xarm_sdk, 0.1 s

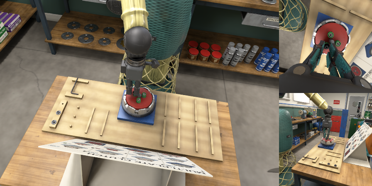R 653 8 124, 0 -1 -100, 99 13 0, 18. Camera 1171 104 752, -62 -8 -78, -23 97 8
arm.set_servo_cartesian([653.1, 7.7, 124.5, -179.8, 0.3, 97.5])
arm.set_gripper_position(138)

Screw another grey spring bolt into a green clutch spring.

arm.set_servo_cartesian([654.0, 5.6, 130.6, -179.8, 0.3, 100.0])
